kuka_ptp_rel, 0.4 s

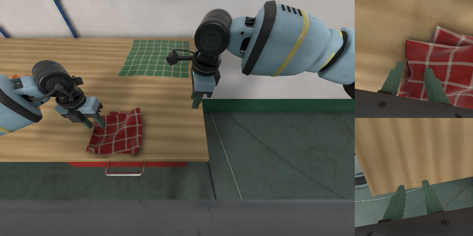R joints 120 23 -90 95 93 -86 -20, 513 -57 921, 0 9 -100, 100 1 0, 30. L joints 88 56 -65 108 -104 93 47, 480 295 828, -1 -4 -100, -1 -100 4, 38. Torso joints 385. Base. Head 0 55. Camera 195 0 1276, 57 0 -82, 0 -100 0

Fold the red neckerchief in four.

R: PTP_REL {A1 -0.01, A2 -0.03, A3 -0.01, A4 -0.07, A5 0.00, A6 0.00, A7 -0.04}
L: PTP_REL {A1 -1.19, A2 -0.58, A3 -0.66, A4 -1.23, A5 -1.18, A6 -1.33, A7 -0.27}
